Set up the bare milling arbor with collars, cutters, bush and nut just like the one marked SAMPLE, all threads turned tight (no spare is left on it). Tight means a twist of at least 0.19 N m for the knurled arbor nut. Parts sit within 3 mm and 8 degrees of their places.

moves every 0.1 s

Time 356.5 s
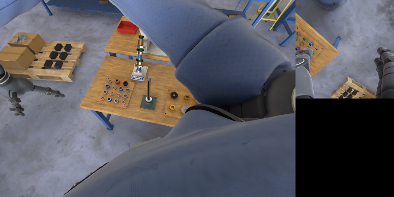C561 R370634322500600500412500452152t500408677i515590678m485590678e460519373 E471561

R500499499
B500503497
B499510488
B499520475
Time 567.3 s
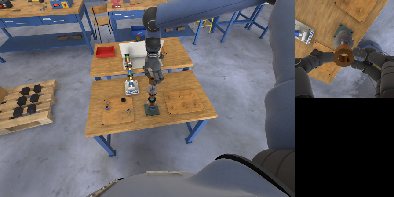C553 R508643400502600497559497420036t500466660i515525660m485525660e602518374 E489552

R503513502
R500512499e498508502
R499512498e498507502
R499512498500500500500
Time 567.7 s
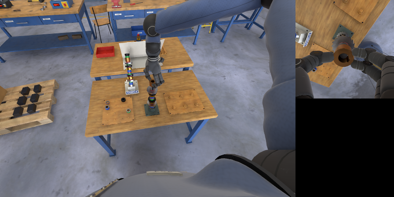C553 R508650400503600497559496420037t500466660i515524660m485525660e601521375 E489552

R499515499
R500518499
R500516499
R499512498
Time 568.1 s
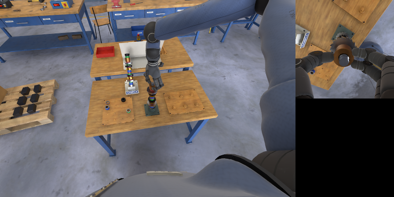C553 R508657400503600497559496420036t500466660i515524660m485525660e600526377 E489552

R499506498
hold
hold
R499500499t500507498i500494497m500493497
Rt500502499i500498499m500498499
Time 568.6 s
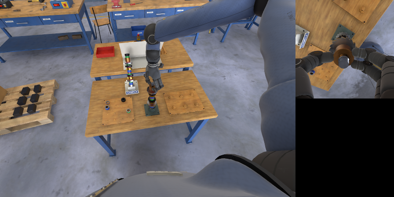C553 R508659400503600497559496420037t500466660i515524659m485525659e600527377 E489552

Rt500499501i500501500m500501500
Rt500498504i500502500m500502500
R499499499t500498505i500503500m500503500
Rt500496507i500504500m500503500
Rt500498504m500503500
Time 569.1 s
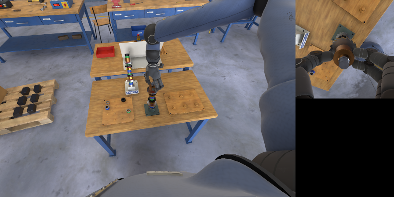C553 R508659400503600497559496420043t500462665i515527659m485528660e600527377 E489552

Rt500501498i500504500m500504500
Rt500503494i500506502m500506502
Rt500502494i500506502
Rm500504501
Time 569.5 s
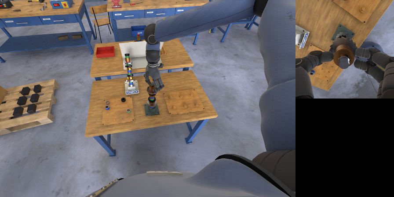C553 R508659400503600497559496420047t500464662i515533661m485534661e600527377 E489552

hold
Rm500501500
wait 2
R496489498t500497504i500504506m500504506
R491479498
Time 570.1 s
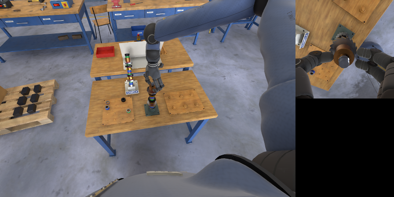C553 R508659400503600497559496420049t500464660i515535662m485536662e600527377 E489552

R479476494e486485502
R466480490t500502499i500495494m500495494
R457493489500502500500t500505494
R455510489500503500500
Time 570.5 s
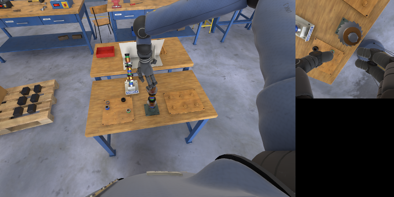C553 R494650398502600497558497419049t500464662i515535662m485535662e589522380 E489552

R459525491500504500500t500501498i500501501m500500501
R463533493501505501500t500506497i500496500m500496500
R469538494501506501500t500501500i500501500m500501500e470529509
R473541495501506501500t500503502i500495497m500495497e471529507
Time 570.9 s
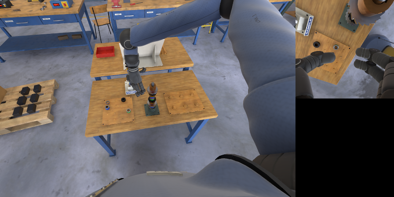C553 R479664395503600497552496415042t500469658i515532661m485532661e573533384 E489552

R475543496501506501500t500498501i500500499m500500499
R478545497502506501500t500498500
R480545499502506502500
R482547499501506501500
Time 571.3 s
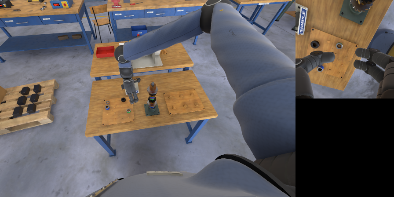C553 R468684394501600498544498410043t500466659i515532660m485532660e562548386 E489552

R484548500501506501500e480537500
R484547500502506501500e483535498
R486545501502506501500e483535497
R488543501502505501500
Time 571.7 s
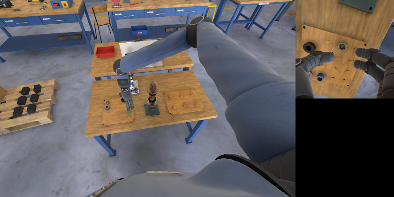C553 R461706395501600499535498406044t500466659i515532660m485532660e552563386 E489552

R491536500
R494524501501502501500
R497512501
hold
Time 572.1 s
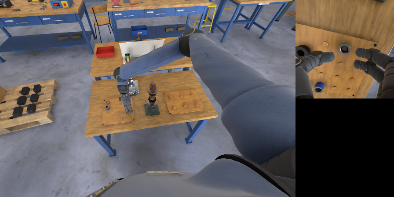C553 R459718395500600499532499405044t500466659i515532660m485532660e549572384 E489552

hold
hold
R500508500501500500500
R500517500
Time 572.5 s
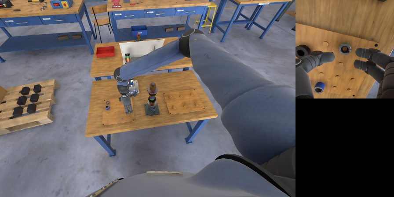C553 R459719396500600500532500405044t500466659i515532660m485532660e548573384 E489552

R500520500
R500519499t500502499
R499516499t500504499i500499500m500499500
R499511499t500502500i500498500m500498500
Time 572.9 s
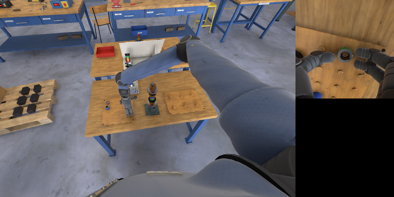C553 R459728396500600500532500405042t500467658i515532660m485532660e547579383 E489552

R500505499t500502500i500499500m500499500
R500500499501500500500t500503499i500497499m500497499
Rt500500501i500499500m500499500
Rt500503500i500496500m500496500
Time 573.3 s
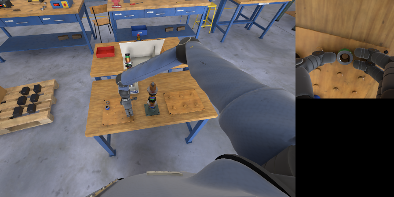C553 R459730396500600501532501405037t500470658i515530659m485530659e546580383 E489552

Rt500510501i500489501m500489501
Rt500511500i500489501m500489501
Rt500502500i500497500m500498500
Rt500497498i500501498m500501498
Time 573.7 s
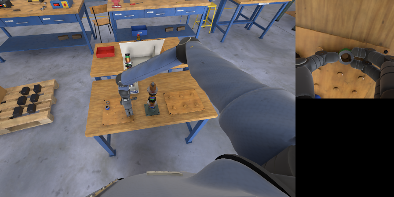C553 R459729396500600501532501405027t500475660i515524662m485524662e547580383 E489552

Rt500499497i500500497m500499497
Rt500502497i500499498
hold
Rt500504499i500497499m500496499
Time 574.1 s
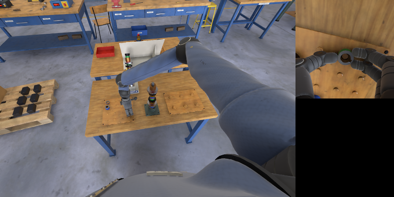C553 R459730396500600501532501405028t500474657i515524659m485525659e546580383 E489552

hold
hold
R500490499
R501481499t500504499i500497500e502486503
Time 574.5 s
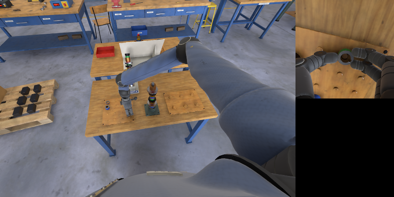C553 R459729395500600501532501405027t500474658i515524659m485524659e547580383 E489552

R505470499
R510462498500499500500m500496499
R515455498500497500500
R519451498499495500500
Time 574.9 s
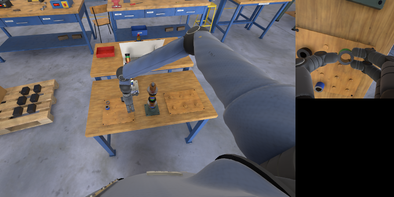C553 R463716395499600502533502406027t500475658i515524660m485524660e555568385 E489552

R522449497499495499500i500496499
R521450497499495499500e524463502
R521450497499494499500e525463500
R522450496499493499500e527464498
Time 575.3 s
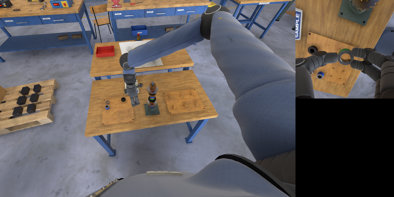C553 R472692395499600501541502409027t500475658i515523660m485524660e567550386 E489552

R522449497499493499500e526463497
R522450496499493499500e526466495
R521450498500493499500e527465493
R522451497499493499500e528467491
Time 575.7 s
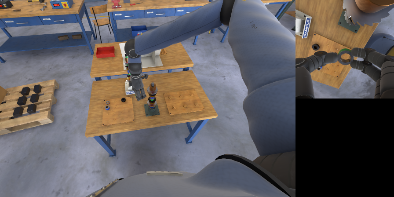C553 R483669393499600502551502414027t500475658i515523660m485524660e579535384 E489552

R523449500499493499500
R526453503499494499500
R530459507499495499500
R533464510499495499500
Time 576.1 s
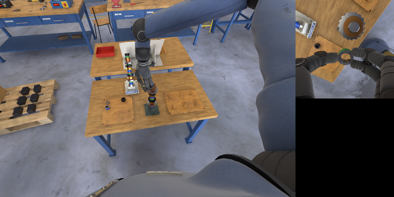C553 R495648395499600501559501419027t500475658i515523660m485524660e594521378 E489552

R529473510500496499500e527483488
R522482508500498499500e520488491
R511491504
R502497501
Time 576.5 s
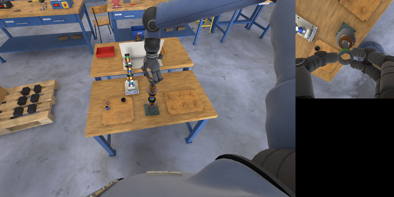C553 R505641399499600501562501422027t500475658i515523660m485524660e602516374 E489552

hold
hold
R504506501500500498500
R507514504500500497500
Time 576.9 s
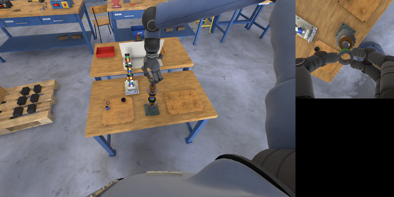C553 R506642399501600501562500422027t500475658i515523660m485524660e602516374 E489552

R505517505
R503516503500501498500
R502514500
R499512499
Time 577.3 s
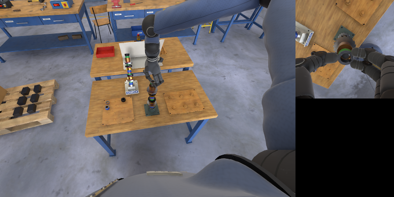C553 R508650401504600500561497421027t500475658i515523660m485524660e600521376 E489552

R499512498
R499510498
R499505498
hold
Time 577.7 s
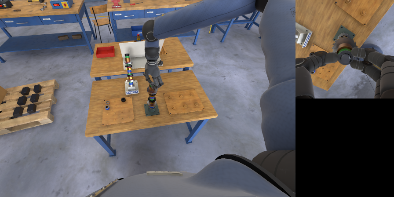C553 R508655401504600500561497421027t500475658i515523660m485524660e599524377 E489552

hold
Rt500503500
R499499499t500501500i500499500m500499500
Rt500499500i500501500m500501500
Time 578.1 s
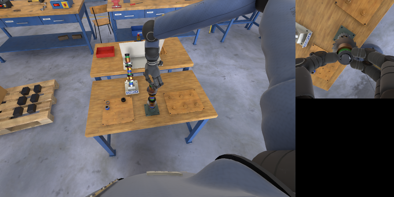C553 R508655401504600500561498421027t500474659i515523660m485524660e599524377 E489552

Rt500498499i500502500m500502500
Rt500497500i500504500m500504500
Rt500496500i500505500m500505500
Ri500505500
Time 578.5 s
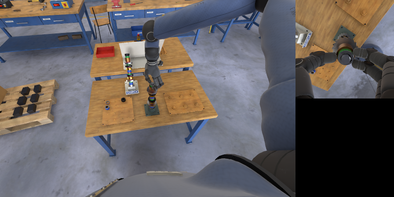C553 R508655401504600500561498421036t500470658i515528660m485528660e599524377 E489552

hold
Rt500499500
hold
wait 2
R497488499t500497501i500502500m500503500e499493499
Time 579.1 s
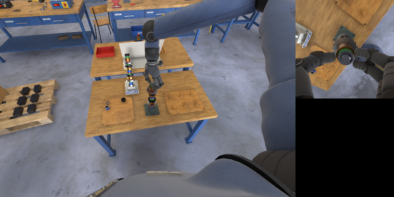C553 R508654401504600500561498421039t500469658i515530660m485530660e599524377 E489552

R492478499e496487499
R479473499t500498500e486487502
R466477498t500497500i500503500m500503500e473491506
R457492502500499500500t500497501i500503501m500503501e463500510
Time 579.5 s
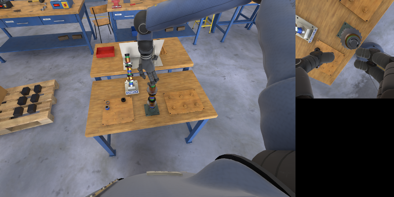C553 R496645402504600500562498421046t500465659i515533661m485534660e592518378 E489552

R454508506i500503501e458509512
R458523509500497500500e460516512
R462531510500495501500
R467536511500495501500
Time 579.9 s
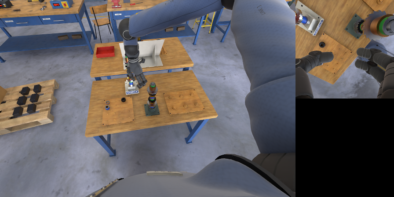C553 R479656406504600499566497425049t500463660i515535661m485535661e574524383 E489552

R471538511501495501500
R473541511501493502500
R475542511501493502500
R476542512502493501500e469529503
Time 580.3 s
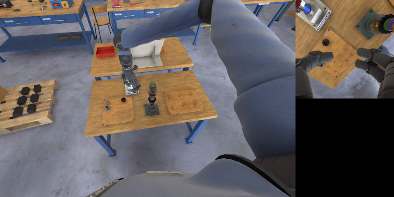C553 R467674412503600499573497431049t500463660i515535661m485535661e559536386 E489552

R477543512502493501500e469528502
R477543512501493502500
R478544512501493502500
R479545512501493501500
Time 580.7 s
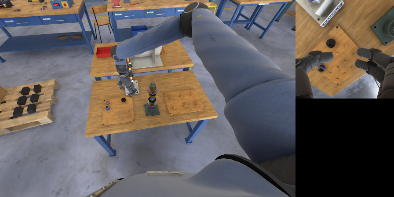C553 R457695418501600499580498440049t500463660i515535661m485535661e545550386 E489552

R478543512501493501500
R477541511502494502500
R478539510502495501500
R481531507501497501500
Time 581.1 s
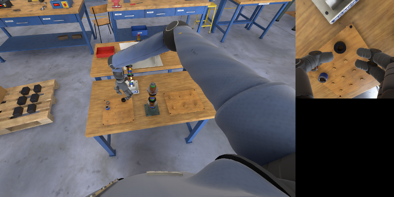C553 R448713422501600499585499447049t500463660i515535661m485535661e530564383 E489552

R485521504501498501500
R493510502
hold
R500498500
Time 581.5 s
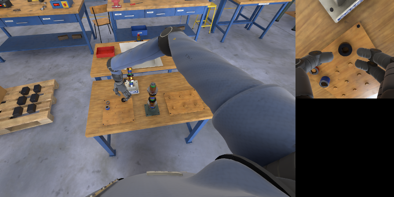C553 R445717424500600499585500448049t500463660i515535661m485535661e526569382 E489552

hold
hold
hold
R499508499501499500500
R500518498
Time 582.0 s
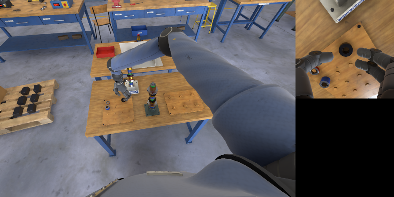C553 R445719424500600500586500448049t500463660i515535661m485535661e525570382 E489552

R500522498
R500520499
R499515499t500503498i500498499m500498499
R499512498t500502499
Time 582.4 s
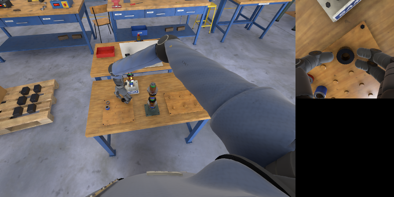C553 R445727424500600500586500449049t500464660i515535661m485535661e523577380 E489552

Rt500504499i500497499m500497499
Rt500506498i500495499m500495499
Rt500501500i500498500m500496500
R500499498t500505501i500495500m500495500
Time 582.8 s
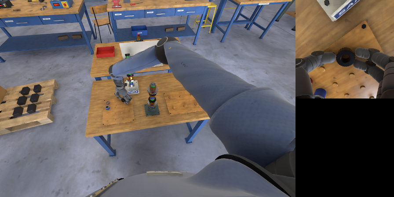C553 R445730424500600500586500448039t500469658i515531660m485530660e522578380 E489552

Rt500504501i500495500m500495500
R499499499t500501500i500495500
Rt500503498i500497498m500497498
Rt500509495i500492496m500492496
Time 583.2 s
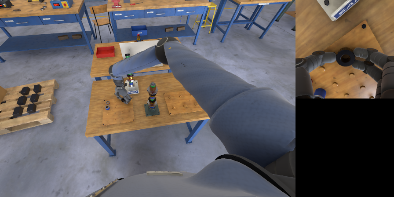C553 R445730424500600500586500448035t500470659i515528660m485527660e522578380 E489552

Rt500515492i500488494m500489494
Rt500514494i500489495m500490496
Ri500488496m500489497
Rm500490497
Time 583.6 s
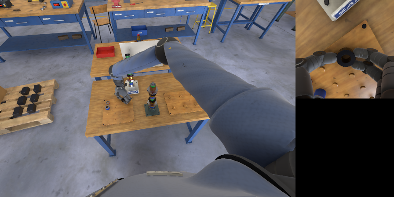C553 R445730424500600500586500449032t500473657i515527659m485526659e522578379 E489552

Rt500512496i500489496
R500497499t500510496i500490496m500492497
R500490499500499500500t500509496i500491496
R500480499500497500500t500508497i500492497m500493498e501485503
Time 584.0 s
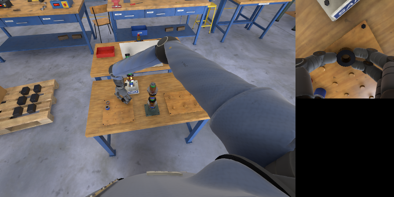C553 R445728423500600500586500449032t500472658i515527660m485526659e523577380 E489552

R502468498500493500500m500494498
R506459497500488499500t500507497
R510454496500484499500i500493497
R513453495500482500500
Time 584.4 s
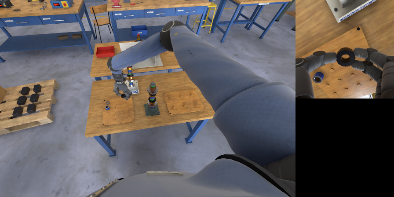C553 R448712423500600501593501464032t500472658i515527660m485526660e528561383 E489552

R516455495499482500500
R517458494499482499500m500495498
R517461494499481499500
R518463493499481499500e519471501
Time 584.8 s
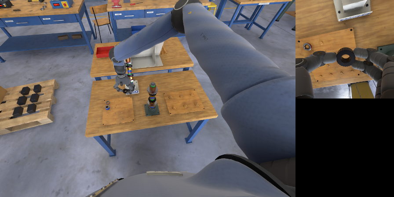C553 R454694421499600501600501492032t500472658i515527660m485526660e537543385 E489552

R520465493499481499500e525478501
R520466493499481500500e523478500
R520466494499481500500e520474499
R520468493499481499500e519475498
